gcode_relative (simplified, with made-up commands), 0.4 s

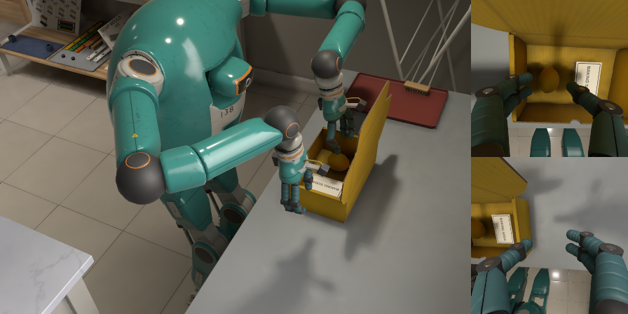R 436 -206 952, 14 13 -98, 2 -99 -13, 50, tips 0 -35 146, 12 33 147, -12 33 147. L 437 59 908, 23 -1 -97, -2 -100 1, 51, tips 0 34 146, 12 -33 147, -12 -34 147. Base. Camera 748 -956 1835, -40 62 -68, 88 48 -8

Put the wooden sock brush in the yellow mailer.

T1 G91 G1 X0.0 Y0.0 Z0.0 A0.0 B0.0 C0.0 S50.5
T2 G91 G1 X26.5 Y92.2 Z23.5 A0.7 B3.3 C-0.8 S53.7
